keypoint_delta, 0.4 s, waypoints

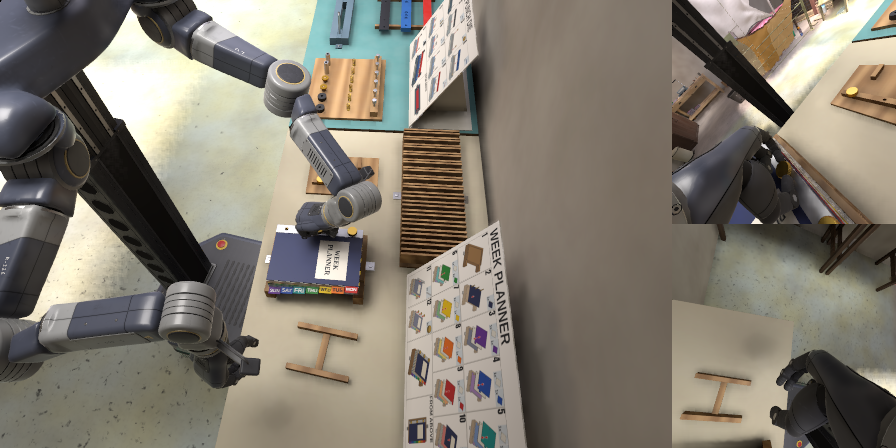R -196 770 226, 34 82 46, -48 57 -66, 29, tips 14 25 124, 23 68 126, 7 69 125, -10 40 66, -22 39 59. L -81 869 548, 1 100 0, 90 0 -44, 10, tips 19 -29 106, 18 -65 108, 7 -45 63, -10 -42 56, -22 -42 51. Base. Camera 956, -4 84 55, 100 5 0

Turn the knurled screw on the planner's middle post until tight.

R501499501497503497501498503t500500500i500500500m499500500r500500499l500500500 L500500500505500526495500474t499503501i499498500m500500500r500500500l500500500 B500501500
